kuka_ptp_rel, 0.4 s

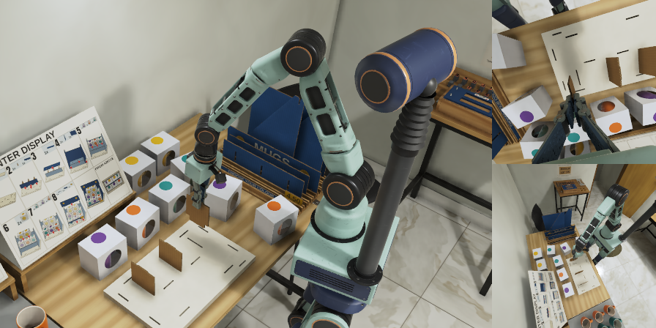R joints 8 24 13 124 -15 28 30, 441 15 148, 8 -2 -100, 23 97 -1, 3. Torso joints 444. Base. Camera -108 1189 1388, 26 -72 -64, -91 -40 9

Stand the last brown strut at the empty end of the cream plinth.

PTP_REL {A1 -5.48, A2 5.59, A3 -2.97, A4 0.24, A5 -2.99, A6 -5.28, A7 5.31}
GRIP(0.0)
